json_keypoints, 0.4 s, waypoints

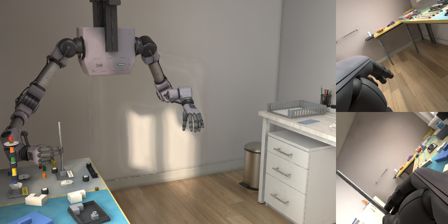R 511 -358 881, 21 98 3, 97 -22 11, 2, tips 15 37 124, 21 55 125, 5 53 125, -12 43 56, -28 40 51. L 402 307 862, 21 -17 -96, -97 4 -22, 96, tips 15 12 123, 26 -105 124, 5 -106 125, -16 -106 122, -40 -102 103. Base. Camera 2037 -574 1379, -88 41 -22, 42 91 0
{"right": {"points": [485.2, -475.1, 877.1, 500.1, -355.5, 879.6, 521.7, -360.3, 882.0], "thumb": [15.3, 37.0, 123.8], "index": [21.1, 55.0, 125.3], "middle": [5.0, 53.3, 124.7], "ring": [-11.8, 43.0, 55.9], "little": [-27.7, 40.0, 50.6]}, "left": {"points": [377.1, 328.0, 977.6, 345.8, 309.7, 849.3, 458.9, 304.9, 874.8], "thumb": [15.0, 12.0, 123.1], "index": [25.9, -105.4, 124.4], "middle": [5.0, -106.2, 125.3], "ring": [-16.1, -106.3, 121.7], "little": [-39.7, -102.0, 103.2]}, "base": [0.0, 0.0, 0.000]}

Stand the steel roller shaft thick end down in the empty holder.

{"right": {"points": [485.2, -475.1, 870.8, 501.2, -355.8, 873.3, 520.6, -360.1, 875.4], "thumb": [17.0, 52.9, 118.1], "index": [20.2, 46.7, 122.2], "middle": [5.0, 44.9, 120.3], "ring": [-11.7, 43.0, 55.9], "little": [-27.5, 40.0, 50.5]}, "left": {"points": [377.2, 327.6, 977.8, 345.9, 309.2, 849.6, 458.9, 304.4, 875.1]}, "base": [0.0, 0.1, 0.000]}
